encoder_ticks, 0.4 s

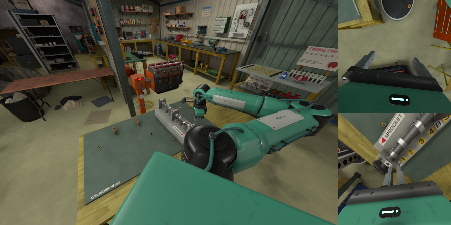R joints 92 137 -97 126 -94 86 -33, 149 -628 179, 0 0 -100, 36 -93 0, 11. L joints 159 55 -116 110 -43 109 -91, 377 297 573, -1 0 -100, -57 82 1, 110. Torso joints 725. Base. Head -66 38. Camera 87 -79 668, 32 -71 -62, -91 -41 0
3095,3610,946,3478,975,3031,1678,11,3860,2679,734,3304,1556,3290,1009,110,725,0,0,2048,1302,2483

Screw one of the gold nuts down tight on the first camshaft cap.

3126,3615,936,3480,962,3052,2268,0,3860,2679,734,3304,1556,3290,1009,110,725,0,0,2048,1303,2484
